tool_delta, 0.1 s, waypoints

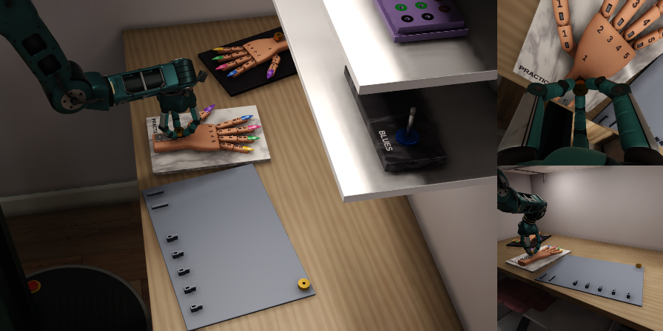R -171 1324 1407, -1 100 0, 31 0 -95, 20, tips 0 -18 152, 16 9 152, -16 9 152. Base. Camera 1389, 0 72 70, 100 0 0

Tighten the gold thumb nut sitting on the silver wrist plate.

R502500499501501554486t500509496i486492493m514492493 B500500500
